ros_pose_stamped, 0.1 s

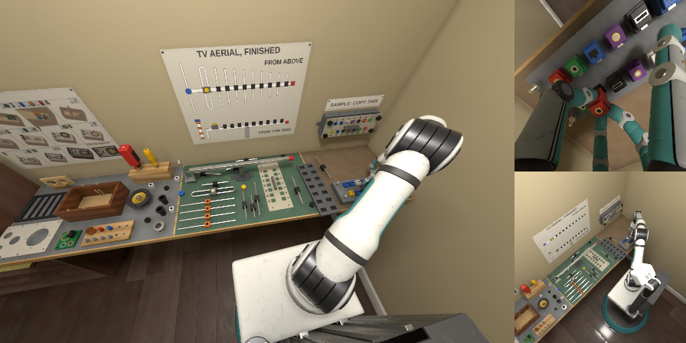R 409 -542 79, 0 0 -100, 100 -7 0, 19, tips 0 -20 145, 100 -32 140, 8 14 144, -9 14 144, -89 -29 145. Base. Camera 17 166 758, 63 -14 -77, -23 -97 0
pose: {position: {x: 0.4092, y: -0.5415, z: 0.0790}, orientation: {x: -0.730, y: -0.683, z: 0.001, w: 0.001}}
gripper: {position: 0.0190}
thumb: {thumb_x: 0.0000, thumb_y: -0.0199, thumb_z: 0.1449}
index: {index_x: 0.0997, index_y: -0.0321, index_z: 0.1402}
middle: {middle_x: 0.0084, middle_y: 0.0139, middle_z: 0.1440}
ring: {ring_x: -0.0092, ring_y: 0.0136, ring_z: 0.1439}
little: {little_x: -0.0892, little_y: -0.0294, little_z: 0.1453}
base: {forward: 0.0000, left: 0.0000, turn_left: 0.000}

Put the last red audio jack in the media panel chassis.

pose: {position: {x: 0.4092, y: -0.5415, z: 0.0791}, orientation: {x: -0.731, y: -0.683, z: 0.001, w: 0.001}}
gripper: {position: 0.0212}
thumb: {thumb_x: 0.0000, thumb_y: 0.0177, thumb_z: 0.1132}
index: {index_x: 0.1002, index_y: -0.0323, index_z: 0.1399}
middle: {middle_x: 0.0095, middle_y: -0.0166, middle_z: 0.1250}
ring: {ring_x: -0.0087, ring_y: -0.0167, ring_z: 0.1248}
little: {little_x: -0.0888, little_y: -0.0294, little_z: 0.1454}
base: {forward: 0.0000, left: 0.0001, turn_left: 0.000}
